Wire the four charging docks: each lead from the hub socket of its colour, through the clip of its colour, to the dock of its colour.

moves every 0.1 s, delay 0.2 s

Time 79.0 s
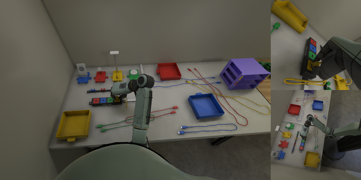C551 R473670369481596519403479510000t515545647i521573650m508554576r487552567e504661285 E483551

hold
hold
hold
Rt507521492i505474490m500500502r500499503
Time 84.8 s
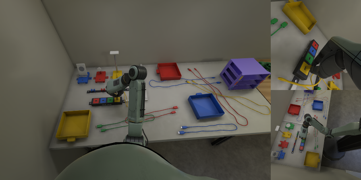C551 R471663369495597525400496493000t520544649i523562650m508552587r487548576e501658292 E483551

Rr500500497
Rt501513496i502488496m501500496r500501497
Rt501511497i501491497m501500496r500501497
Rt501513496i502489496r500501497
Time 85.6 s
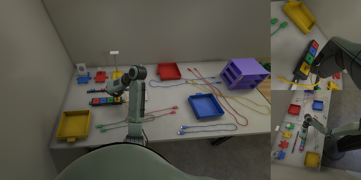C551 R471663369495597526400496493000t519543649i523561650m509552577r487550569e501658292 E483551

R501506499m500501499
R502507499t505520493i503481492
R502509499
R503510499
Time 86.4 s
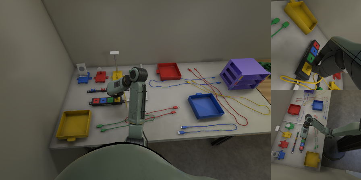C551 R471665369494596527400495493000t515548648i524561650m509554576r487552568e501659290 E483551

R502517502
hold
hold
R501511502t506518494
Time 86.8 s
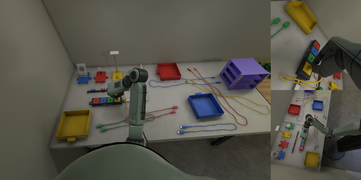C551 R471665369493596527400495493000t515548648i524561650m509554576r487552568e501659290 E483551

R500506501t506511496i501488495m500499503r500498502
R500503501t505497499i498507500m499499507r500497507
R500500500t504488500i498515500m500497510r500499508
R500496500t503487501i497517500m500499509r500500508
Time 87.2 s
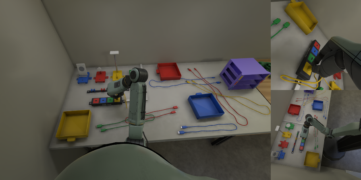C551 R472665367494596526400496493000t516547648i523563650m508553579r487550570e501659290 E483551

R500491499t501488501i497516500m500500507r500499506
R499486497502501500500t500495501i498506500m500500503
R498483495504503500500t500499500i499500500m500501502
R498480490506506498500i500498500
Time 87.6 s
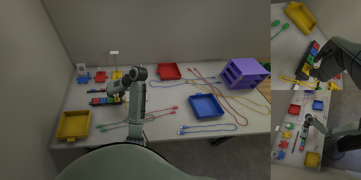C551 R471661367495596527400496494013t520534649i520580650m508552589r487549579e501658290 E483551

R498480488508508497500t500501500i500498500
R497484490508507498500
R497489492507505499500
R499494496504503499500
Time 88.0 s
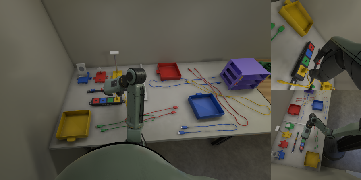C551 R471653363501593538400499504012t520534649i520578650m508552590r487549580e500660286 E483551

R500499499
hold
hold
R496500495500505500500
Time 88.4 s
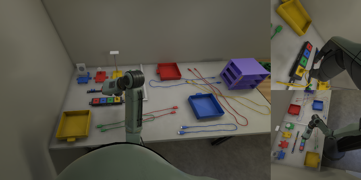C551 R471651362503591541400500507012t520534649i520578650m508552590r487549580e499661284 E483551

R492501489500511501500
R488503482499516501500
R485505478499520500500
R484506477500522500500
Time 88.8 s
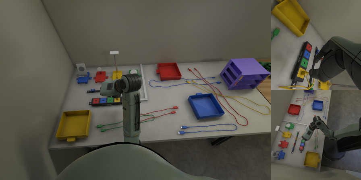C551 R468652357508592539402499522012t520534649i520578650m508552590r487549580e497664278 E483551

R484507477500523501500
R484508477500522501500
R485509477500522501500
R485509478500522501500
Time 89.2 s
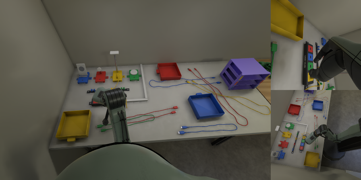C551 R461655347520592534416499554012t520534649i520578650m508552590r487549580e493667263 E483551

R485510478500521501500
R486511479500521501500
R487512479501521501500
R486513478501521500500
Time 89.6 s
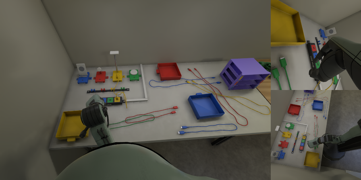C551 R455660336529592525439498579012t520534649i520578650m508552590r487549580e493669253 E483551

R485514478500522500500
R487513482500519501500
R491511487500514501500
R496506493499508500500
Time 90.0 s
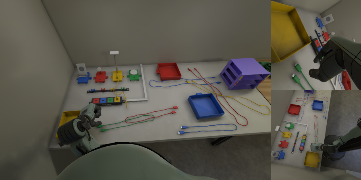C551 R449665327534592516466496594012t520534649i520578650m508552590r487549580e493669249 E483551

R499502498
hold
R500500500
hold
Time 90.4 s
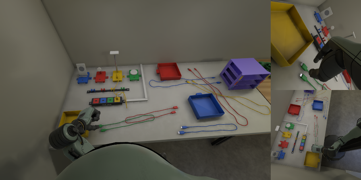C551 R448667324535593513473497596012t520534649i520578650m508552590r487549580e492669249 E483551

R501501501501500498500
R503504502502500494500
R504507503503500489500
R506508503504501486500
R507509503505501484500
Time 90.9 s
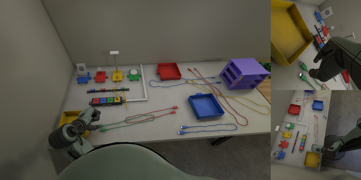C551 R449668325541590515473496596012t520534649i520578650m508552590r487549580e492669249 E483551

R508510504505501484500
R508510504505500484500
R508510504505500484500
R506511503504501487500
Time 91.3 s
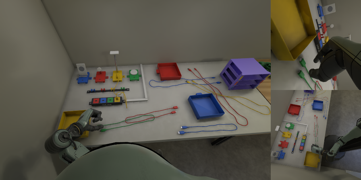C551 R453672327562576521474495596012t520534649i520578650m508552590r487549580e493669248 E483551

R504513502503501490500
R501513501
R497511500
R495506498500500500500
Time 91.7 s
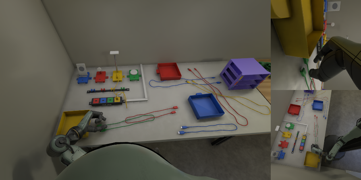C551 R456676328575562524474495596012t520534649i520578650m508552590r487549580e495669247 E483551

R494502495
R494501493
R493500492
R491500494
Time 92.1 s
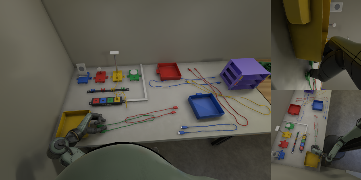C551 R454679327575562524474495596011t519535649i520578650m508552590r487549580e494669247 E483551

R488501497
R490503499
R494504500
Rt503500500
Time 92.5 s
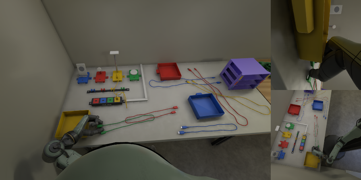C551 R450679325575562524474495596012t518535649i520578650m508552590r487549580e491669248 E483551

Rt504500500
Rt505500500
hold
Rt505501500i500498500
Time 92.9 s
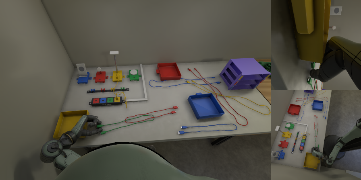C551 R449679325575562524474494596012t517534648i520578650m508552590r487549580e490669249 E483551

Rt503504500i501495500
Rt503505500i501494500
Ri501493499
Rt502504500i501492499
Rt502504500i501492499
Rt502504500
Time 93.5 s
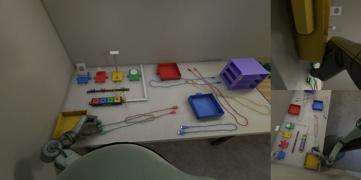C551 R449679325575562524474494596006t518538648i521575651m508552590r487549580e490669249 E483551

Rt502502500i501492499
Rt502504499i501492498m500500499
Rt502510497i502487496m500500496r500500497
Rt503515495i503482493r500500496
Rm500500496
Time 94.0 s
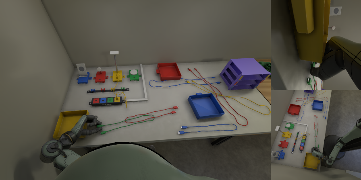C551 R448679325575562524474494596003t518540648i521572651m508553588r487549579e490669249 E483551

Rt502514496i503482494m500500496r500500497
Rm500500496r500500497
Rm500500496r500500497
Rm500500496r500500497
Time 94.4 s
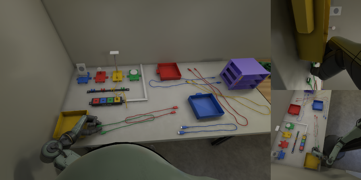C551 R448679325575562524474494596002t518541648i521572651m508553583r487549574e490669249 E483551

R501499500t503514496m500500496r500501497
R501493500
R499481502499498500500t503513496i503485495m500500497r500501497
R496469505499494501500t502509498i502490497m500501497r500501497
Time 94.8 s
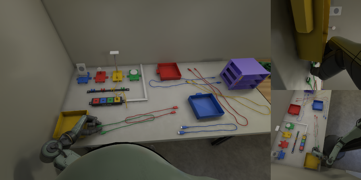C551 R449677325575562524474495596002t518541648i521571651m508553578r487549571e490669249 E483551

R492468511499489502500t501507498i501492498
R489473517499484502500t502509498i501490497r500502499
R487479519499481502500t502511497i501489497
R486484520498480503500t502513497i502487496
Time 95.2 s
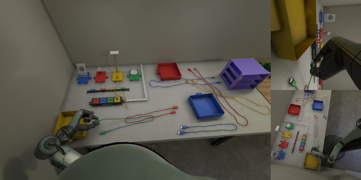C551 R445665330568564535458496591003t518540649i522571651m509554576r487551568e488668250 E483551

R487489520498479503500t502514496i502486495
R487493520498479503500t502516495i502484494
R487497520497480503500
R487501521497480503500i503484495
